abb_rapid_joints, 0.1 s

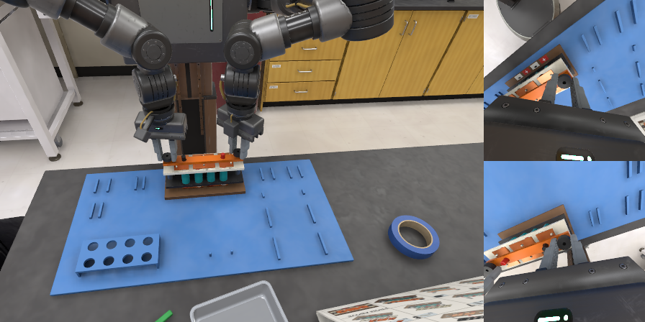R joints 113 3 -124 120 -51 5 -149, 407 -64 122, 0 1 -100, -17 -99 -1, 24. L joints 102 17 -110 124 -69 1 149, 409 120 123, 0 -1 -100, 73 69 0, 25. Torso joints 834. Base. Camera 1005 12 662, -71 14 -69, 15 99 5
T_ROB_R: MoveAbsJ [112.7,2.8,-123.8,119.7,-50.9,4.9,-148.5], vmax, fine, tool0;
T_ROB_R: g_MoveTo 24.4;
T_ROB_L: MoveAbsJ [102.4,16.6,-110.1,124.0,-69.5,0.7,149.0], vmax, fine, tool0;
T_ROB_L: g_MoveTo 25.1;
Set_torso [834.3];
Set_base [0.0,0.0,0.0];

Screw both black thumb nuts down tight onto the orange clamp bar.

T_ROB_R: MoveAbsJ [111.5,3.3,-122.2,119.3,-53.3,5.0,-118.4], vmax, fine, tool0;
T_ROB_R: g_MoveTo 0.0;
T_ROB_L: MoveAbsJ [103.1,16.0,-111.3,123.9,-68.6,0.8,118.8], vmax, fine, tool0;
T_ROB_L: g_MoveTo 0.3;
Set_base [-0.1,0.0,0.0];
